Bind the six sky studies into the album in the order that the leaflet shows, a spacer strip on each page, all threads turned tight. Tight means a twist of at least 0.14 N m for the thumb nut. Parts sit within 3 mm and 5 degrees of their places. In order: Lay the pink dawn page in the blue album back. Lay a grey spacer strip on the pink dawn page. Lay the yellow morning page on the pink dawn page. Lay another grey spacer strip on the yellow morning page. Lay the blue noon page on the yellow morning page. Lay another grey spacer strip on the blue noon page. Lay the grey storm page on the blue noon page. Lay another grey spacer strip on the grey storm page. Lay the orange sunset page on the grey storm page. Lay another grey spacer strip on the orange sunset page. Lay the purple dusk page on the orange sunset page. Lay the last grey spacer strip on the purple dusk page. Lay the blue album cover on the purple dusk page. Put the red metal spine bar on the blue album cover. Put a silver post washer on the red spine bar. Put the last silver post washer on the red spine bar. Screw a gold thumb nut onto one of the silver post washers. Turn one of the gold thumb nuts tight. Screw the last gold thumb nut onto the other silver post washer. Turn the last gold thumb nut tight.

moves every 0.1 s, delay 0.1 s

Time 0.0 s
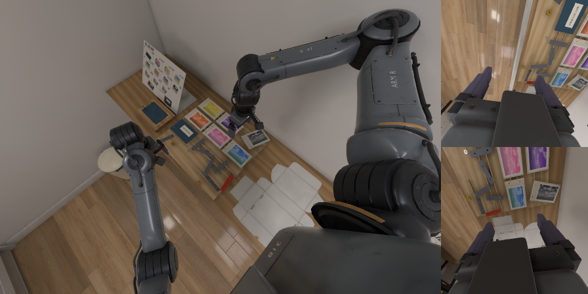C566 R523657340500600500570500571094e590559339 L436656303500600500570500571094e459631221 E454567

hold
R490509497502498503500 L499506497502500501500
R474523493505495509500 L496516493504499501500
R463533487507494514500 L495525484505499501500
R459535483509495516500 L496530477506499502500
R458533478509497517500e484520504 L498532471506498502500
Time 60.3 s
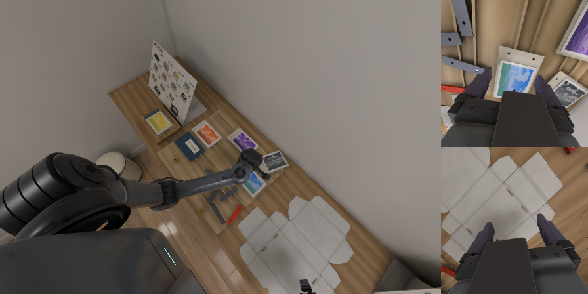C565 R576691187533594503515498401094e484639132 L529708304500600500574500568094e447655272 E547566

L511502493500503500500
L505500497
hold
hold
hold
hold
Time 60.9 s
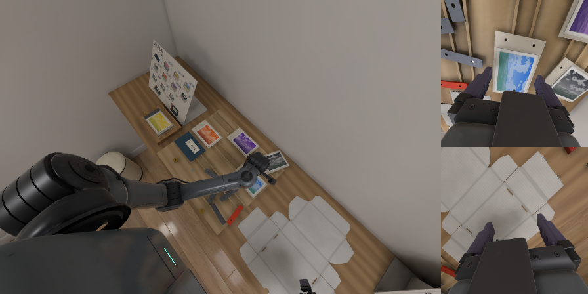C565 R575691187533594503515498401094e484639132 L534708301500600500576500565094e452654271 E547566

L499508499502500497500
L499515499504500495500
L498514498
L500509500501500498500
L501507501501500499500
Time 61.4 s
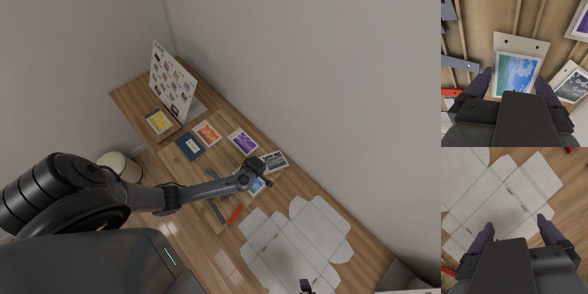C565 R575691187533594503515498401094e484639132 L533713301504600503576495565094e449654267 E547566

L500506500
L500503501
L502501502
L502501502499500501500
L501501501498500503500
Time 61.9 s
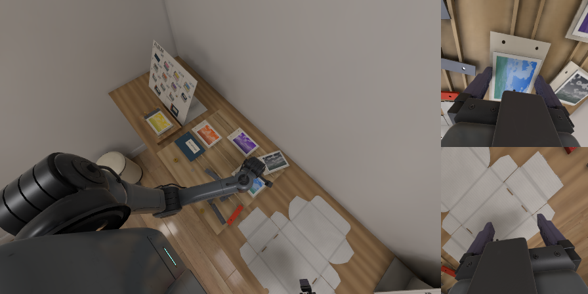C565 R576691187533594503515498401094e484639132 L534716302504600504576494565094e450655266 E547566

L501502500497500503500
L501502500497500502500
hold
L500500500500500501500
L500500500500500501488
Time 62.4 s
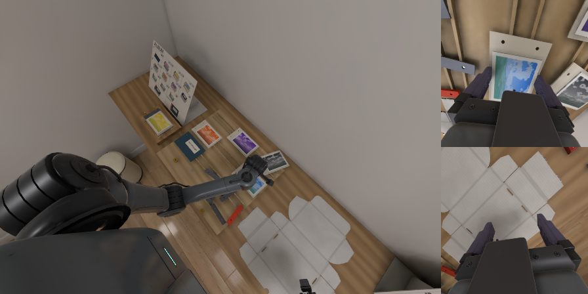C565 R576691187533594503515498401094e484639132 L534716302501600500576500565094e453654267 E547566

L500500500500500500500
hold
hold
hold
hold
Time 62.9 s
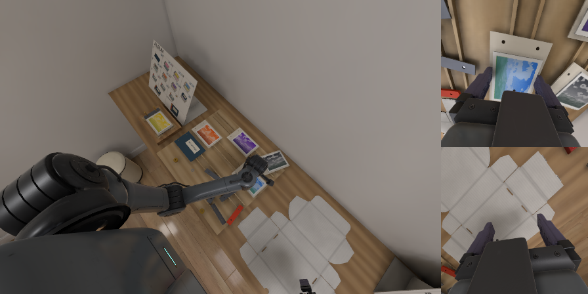C565 R576691187533594503515498401094e484639132 L534716302500600500576500565091e453654267 E547566

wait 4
L500491501
L498481502
L489474507
L477474514
L462482522
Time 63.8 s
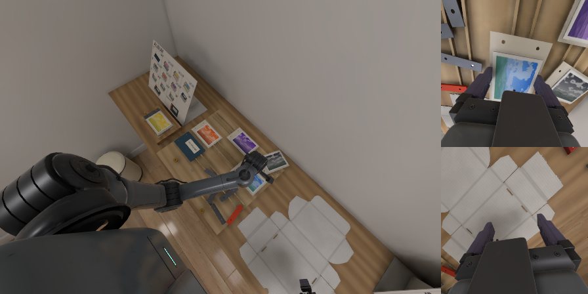C565 R576691187533594503515498401094e484639132 L532709303500600500576500565091e450654270 E547566

L451490529
L446494533
L445494534
L445494534
L444494534
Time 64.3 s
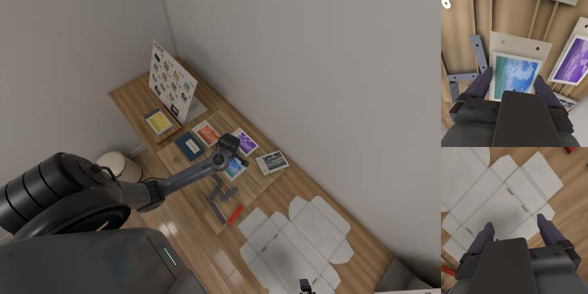C565 R575691187533594504515498401094e484639133 L507702319501600500576500565091e433656271 E547566

L444494534
L445493534
L446493534
L445494534
L445494534
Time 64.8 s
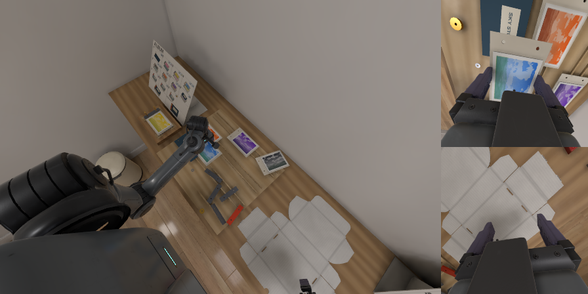C565 R575691187533594504515498401094e484639133 L473698339501600500576500565091e424656267 E547566

L445494534
L445494534
L445494534
L446494534
L446494535
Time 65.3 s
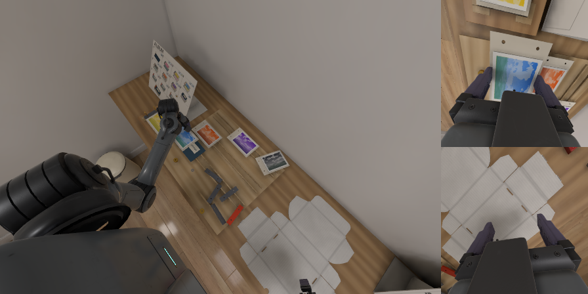C565 R575691187533594504515498401094e484639132 L442695358500600500576500565091e425655271 E547566

L446495538
L448498540
L451499540
L455500539
L465505532
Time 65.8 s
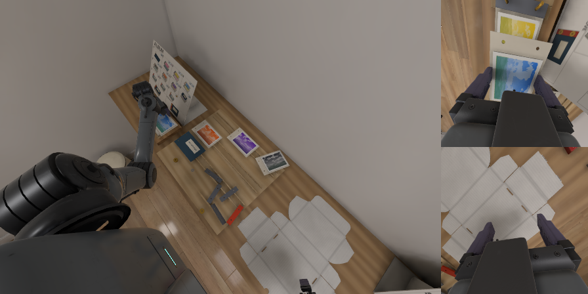C565 R576691187533594504515498401094e484639132 L413693379500600499576500565091e425651289 E547566

L476510522
L488512511
L495510504
L499508502
L500507501500501500500
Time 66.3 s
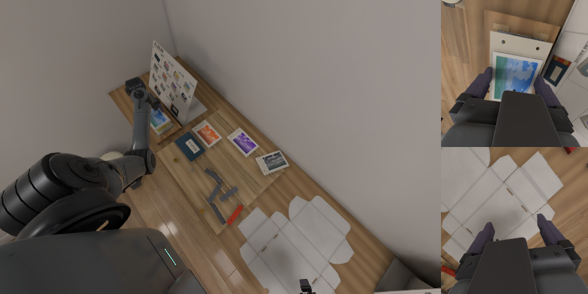C565 R576691187533594503515498401094e484639132 L404698387500600500576500565091e424646300 E547566

L501505500
hold
hold
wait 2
L503495503
L506488507
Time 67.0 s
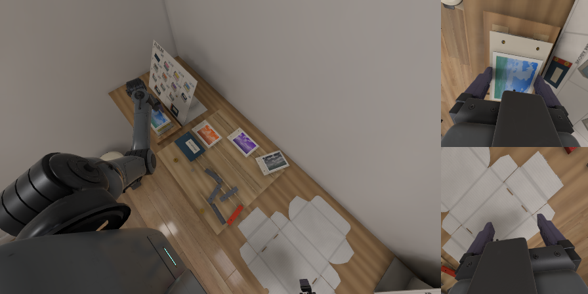C565 R575691187533594503515498401094e484639132 L404699387499600501577500564091e424647300 E547566

L510489514499500499500
L512496518
L511499515
L508499510
L503500505
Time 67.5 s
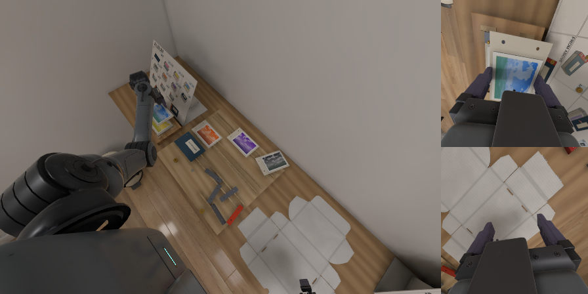C565 R576691187533594504515498401094e484639132 L408696394501600499577500564091e425643306 E547566

hold
L500500500
hold
hold
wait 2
L495500493
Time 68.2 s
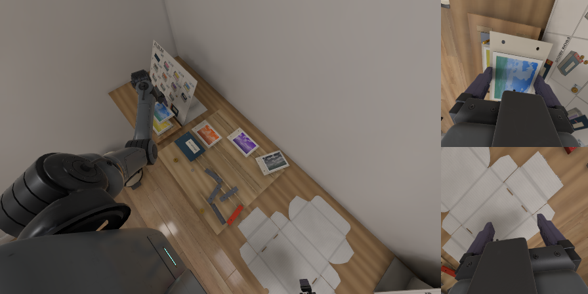C565 R576691187533594503515498401094e484639132 L409696395501600499577500564091e426642308 E547566

L490501486
L489502483499500499500
L491501485
L493500490
L495500494
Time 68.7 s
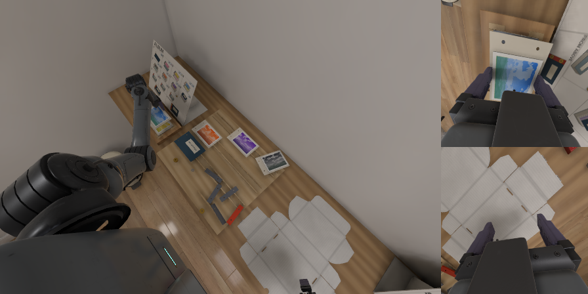C565 R576691187533594503515498401094e484639132 L405696388502600499577500564091e424645302 E547566

L497502497
L499504499
L500505500
L501505501
L500505500
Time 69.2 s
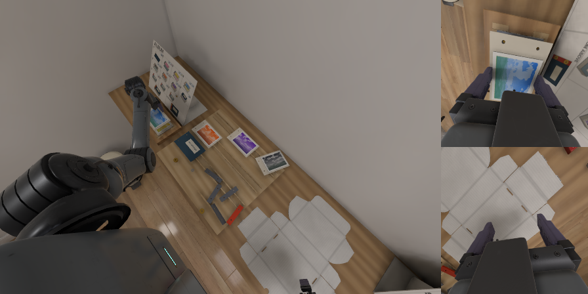C565 R576691187533594503515498401094e484639132 L404698387501600498577500564091e424646301 E547566

L500505500
L500503500
hold
hold
L500500500
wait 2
L500508500
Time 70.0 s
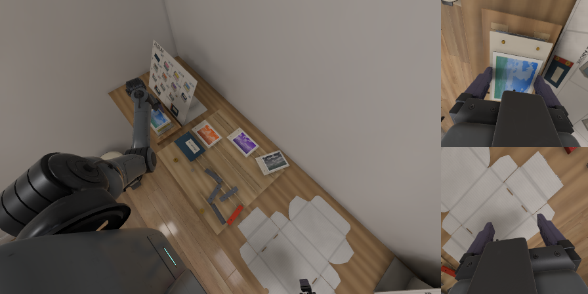C565 R576691187533594503515498401094e484639132 L404700387501600498577500564091e424646301 E547566

L500515500
L500518500
L500516500
L500513500
L500509500500500500510
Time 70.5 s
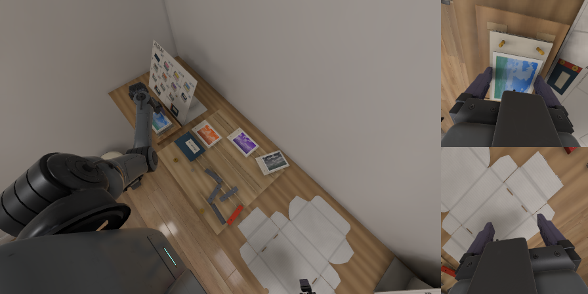C565 R576691187533594503515498401094e484639132 L404707387502600498577500564091e426646302 E547566

L500504500
L500501500
hold
hold
hold
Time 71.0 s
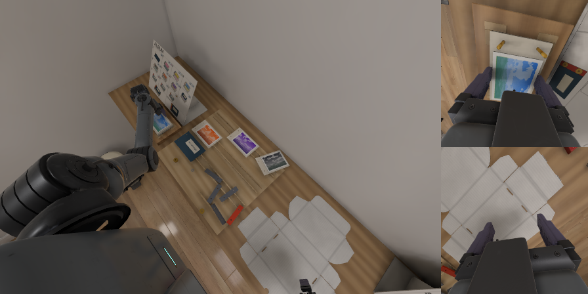C565 R575691187533594503515498401094e484639132 L404709387501600498577500564094e426646302 E547566

hold
L500487500500500500460
L501473499500500500460
L504466495500499500460
L511469488500499500500
L522481477501498501460
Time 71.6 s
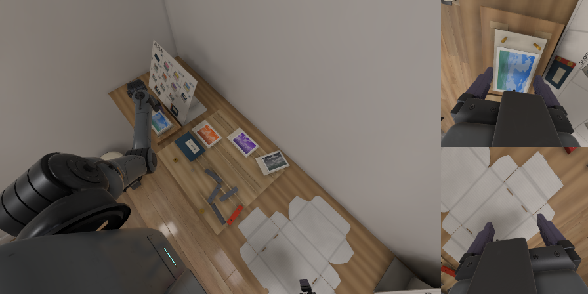C565 R575691187533594503515498401094e484639132 L405699386501600499576500564081e424647300 E547566

L532493466503497502469
L539501458501497501500
L543503455499497499500
L544505456498496498500
L545509457498496499500
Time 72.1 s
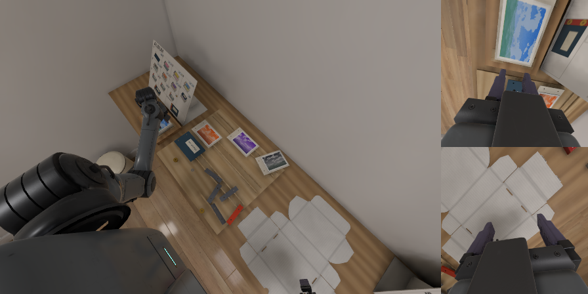C565 R576691187533594503515498401094e484639132 L420694370499600501574500567037e424654280 E547566

L545511457498496499500
L545511458499496499500
L545510458500496500500
L544510458500496500500
L544510459500496500500
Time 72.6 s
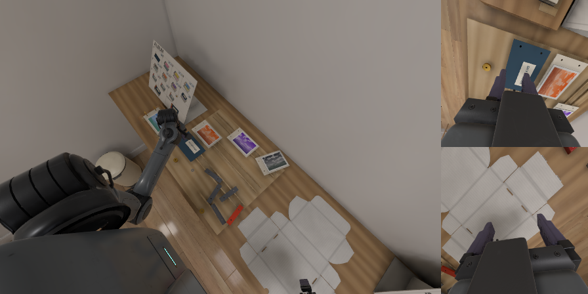C565 R576691187533594503515498401094e484639132 L444699347501600499568500573036e422656261 E547566

L544511459500496500500
L544511459500496500500
L544510459500496499500
L543509460500496499500
L540509463500497500500
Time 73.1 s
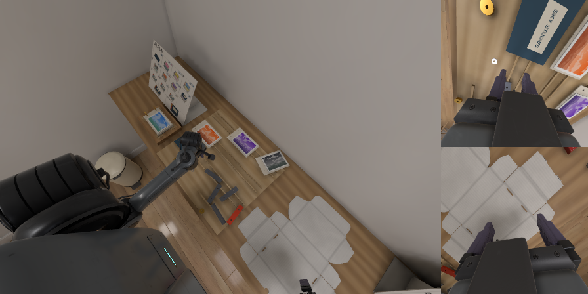C565 R576691187533594503515498401094e484639132 L469705323500600500563500578036e415654254 E547566

L532507471500498500500
L524505479
L515503486
L509502492499499500500
L504501497
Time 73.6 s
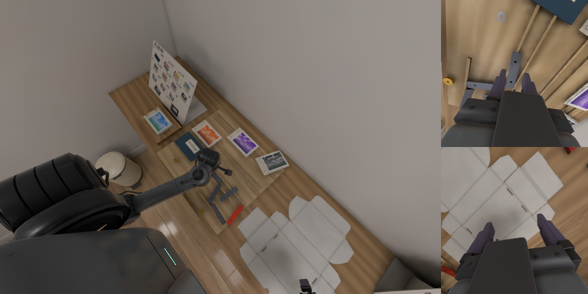C565 R576691187533594503515498401094e484639132 L487709306500600500559500581036e414654259 E547566

hold
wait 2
L500500500
hold
hold
L500509499500501499500
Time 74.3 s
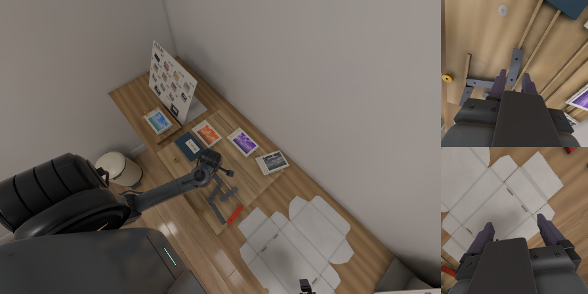C565 R576691187533594503515498401094e484639132 L488709305500600500558500581036e414654259 E547566

L500517499
L500516498500501500500
L501511500501501500500
L500508501
L500506500
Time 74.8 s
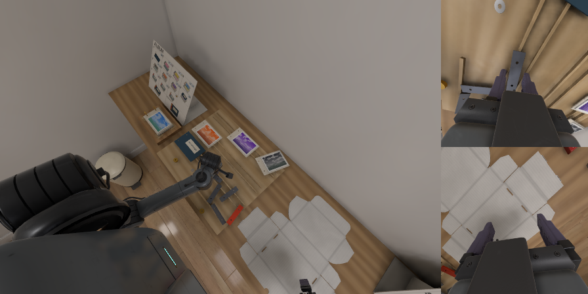C565 R575691187533594503515498401094e484639132 L488716305501600500560500580036e417654254 E547566

hold
hold
L500500501500500500478
hold
hold
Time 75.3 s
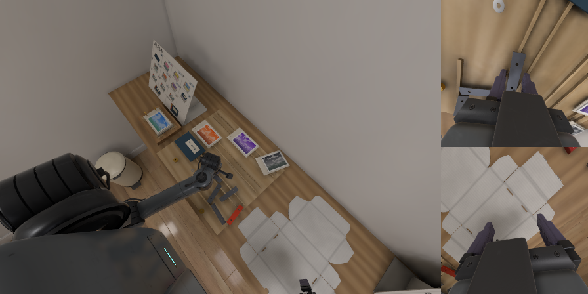C565 R576691187533594503515498401094e484639132 L488717305500600500560500580036e418655253 E547566

hold
hold
hold
hold
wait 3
L500492500
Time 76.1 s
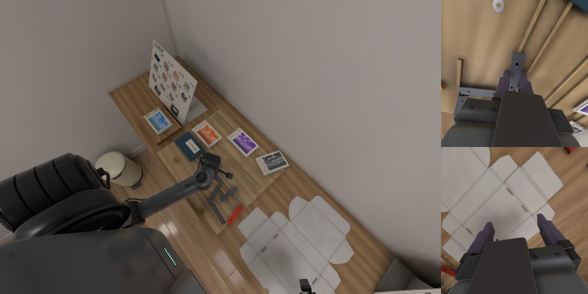C565 R576691187533594503515498401094e484639132 L488717305501600500560500580023e418655253 E547566

L499483501
L493475507500497500500
L486472513500493500500
L474478525500489500500
L464487536499486500500
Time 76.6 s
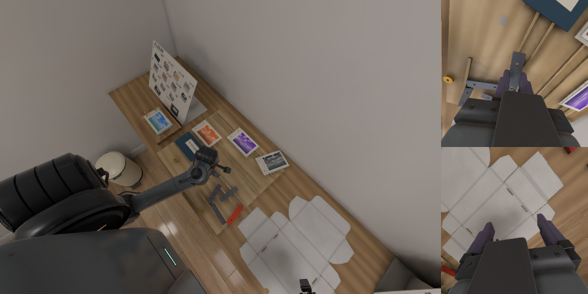C565 R576691187533594503515498401094e484639132 L485707308501600501556499583023e413654259 E547566

L458492541499483500500
L456493543500482501500
L454493544501481501500
L454493545501480501500
L455494544500479501500
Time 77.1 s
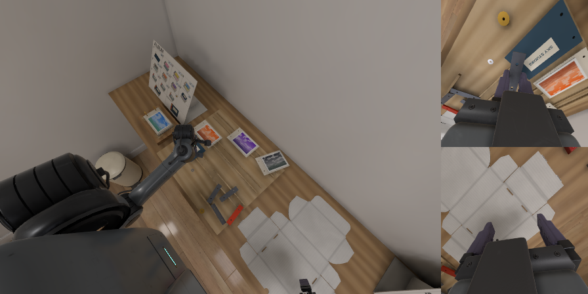C565 R575691187533594504515498401094e484639132 L462701330501600500527500596023e415654259 E547566

L455493544500478501500
L455492544500478500500
L454493544500479500500
L455493544501479501500
L455493544501479501500
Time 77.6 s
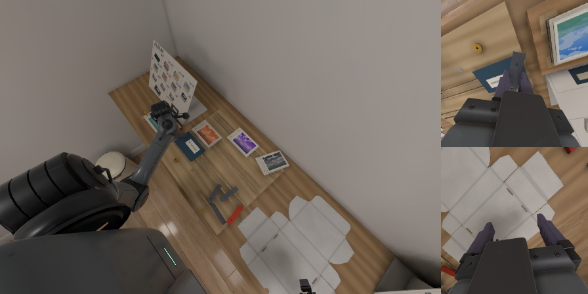C565 R576691187533594504515498401094e484639132 L435697357501600500482500598023e418654272 E547566

L455493544500480501500
L455493545500481500500
L456495546501482500500
L457497545501483501500
L458499544500485501500
